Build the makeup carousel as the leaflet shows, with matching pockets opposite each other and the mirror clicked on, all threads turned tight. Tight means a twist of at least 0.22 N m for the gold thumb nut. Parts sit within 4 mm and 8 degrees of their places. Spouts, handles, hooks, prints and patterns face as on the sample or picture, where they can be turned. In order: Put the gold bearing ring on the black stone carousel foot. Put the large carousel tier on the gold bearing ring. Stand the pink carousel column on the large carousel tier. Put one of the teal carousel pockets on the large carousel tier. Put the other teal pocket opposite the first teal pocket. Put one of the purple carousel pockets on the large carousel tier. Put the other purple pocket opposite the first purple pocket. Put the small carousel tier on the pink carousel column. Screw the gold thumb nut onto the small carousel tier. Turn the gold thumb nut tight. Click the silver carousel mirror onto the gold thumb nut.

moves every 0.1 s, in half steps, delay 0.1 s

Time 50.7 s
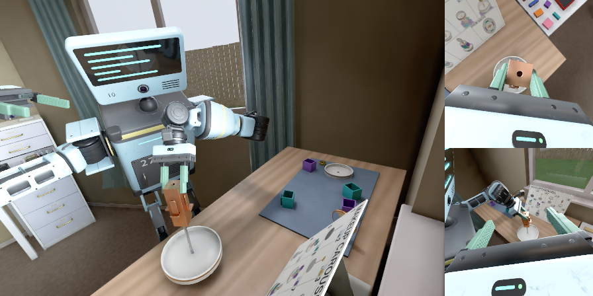C524 R396514364594535502505494400110e316566353 L458580358494583445401501513043e521564427

L500502497
L497502500
hold
hold
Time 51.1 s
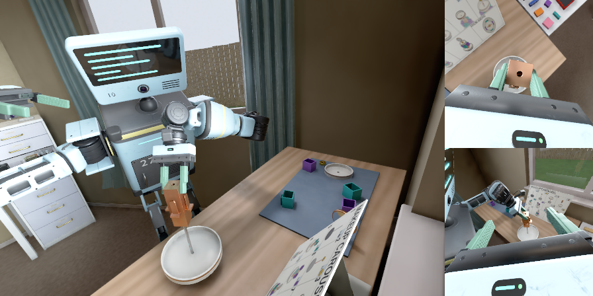C524 R396514364594535502505494400110e316566353 L457580358494583445401501513043e521563427

L500502497
L502506499
L502508499
hold
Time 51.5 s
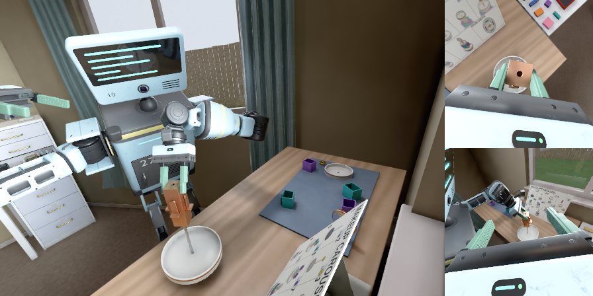C524 R396514364594535502505494400110e316566353 L458580358494583445401501513043e521564427

L500510497
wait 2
L502506496
L504502495
L502502496
L500502500
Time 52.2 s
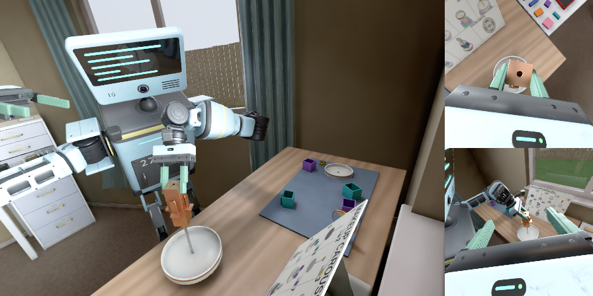C524 R396514364594535502505494400110e316566353 L458580358493584446401501513043e521564427

L497502502
L497502502
L500502503
L504502502
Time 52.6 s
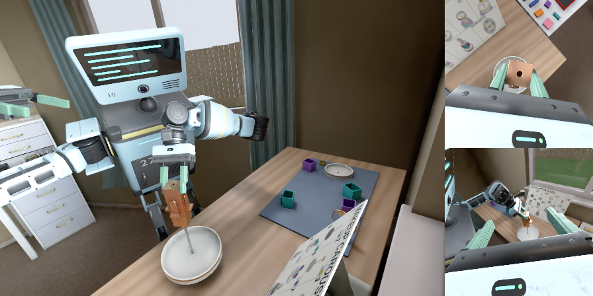C524 R396514364594535502505494400110e316566353 L457580358494583445401502513043e521564427

L504502499
L500502497
L498502494
L497502492
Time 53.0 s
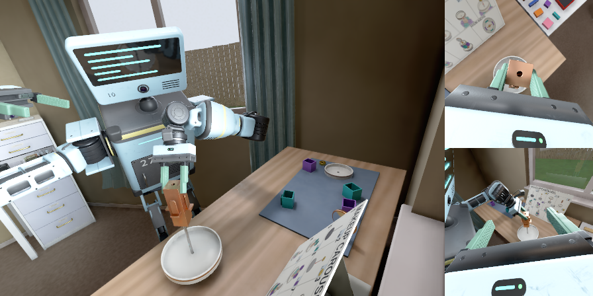C524 R396514364594535502505494400110e316566353 L458580358494583445401501513043e521564427

L499502496
L501502502
L501506502
L501508502
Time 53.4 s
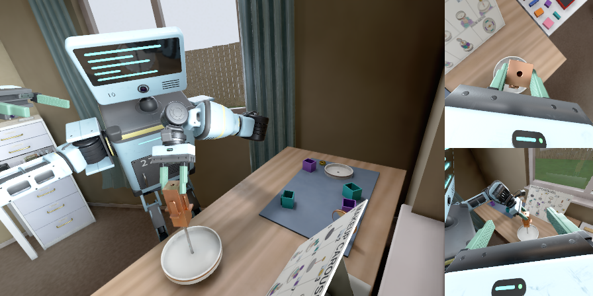C524 R396514364594535502505494400110e316566353 L458580358494583445401501513043e521564427

hold
hold
L502506496
L501502494
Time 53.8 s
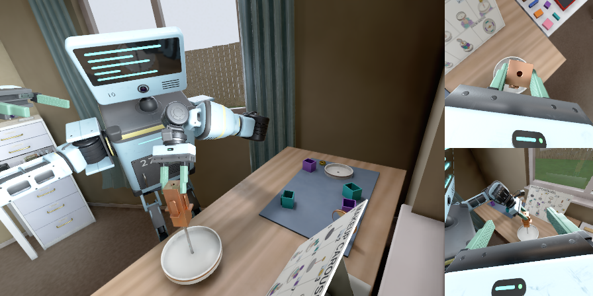C524 R396514364594535502505494400110e316566353 L458580358494583444401501513043e521564427

L500502497
L501502502
L501502504
L501502504
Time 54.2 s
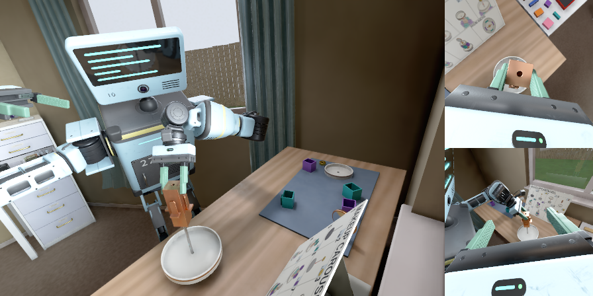C524 R396514364594535502505494400110e316566353 L458580358494583445401501513043e521564427

L504502502
L506502498
L503502498
L500502497
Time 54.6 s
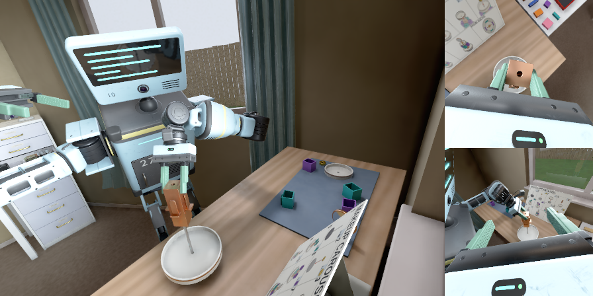C524 R396514364594535502505494400110e316566353 L458580358493583445401500513043e521564427

L496502498
L495502496
L498502497
L502502499
